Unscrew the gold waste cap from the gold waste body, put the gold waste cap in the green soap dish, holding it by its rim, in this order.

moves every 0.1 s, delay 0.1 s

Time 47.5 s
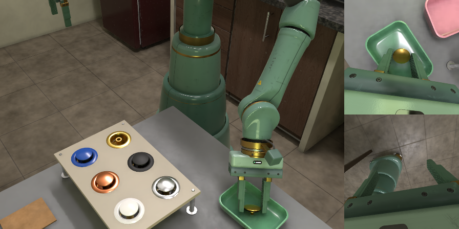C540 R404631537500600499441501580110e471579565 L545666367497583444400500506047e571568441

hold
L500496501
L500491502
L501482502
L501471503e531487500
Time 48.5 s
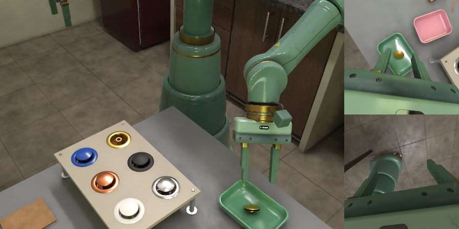C540 R404631537500600499441501580110e471579565 L545642370497583444400500506047e592558441

L500490500
hold
hold
hold
hold
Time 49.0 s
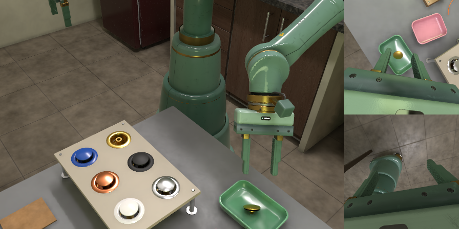C540 R404631537500600499441501580110e471579565 L545638370497583444400500505047e595556441

hold
hold
hold
hold
hold
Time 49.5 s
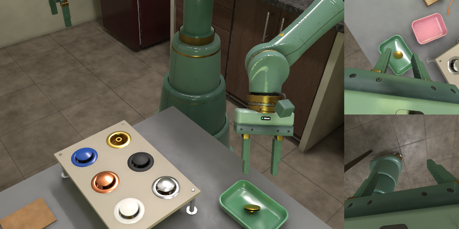C540 R404631537500600499441501580110e471579565 L545638370497583444400500505047e595556441

done
